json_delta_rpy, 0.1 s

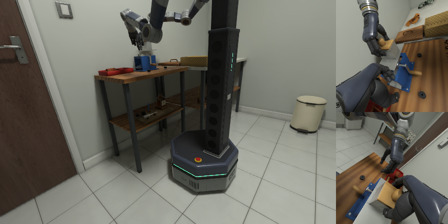R 589 -26 1018, -1 1 -100, 1 100 1, 50, tips 15 12 124, 23 77 126, 6 77 126, -10 43 56, -22 42 50. L 513 106 981, -8 -8 -99, -68 73 -1, 37, tips 15 -22 124, 24 -74 125, 6 -74 125, -10 -40 66, -22 -39 59. Base. Camera -515 916 950, 64 -67 -37, -74 -67 -6

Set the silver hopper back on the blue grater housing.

{"right": {"position": {"x": 0.4, "y": 6.6, "z": -8.9}, "grip": 0.37}, "left": {"position": {"x": -7.6, "y": 3.6, "z": -5.8}, "rotation": {"roll": -0.8, "pitch": 0.6, "yaw": 3.9}, "grip": 0.41}}
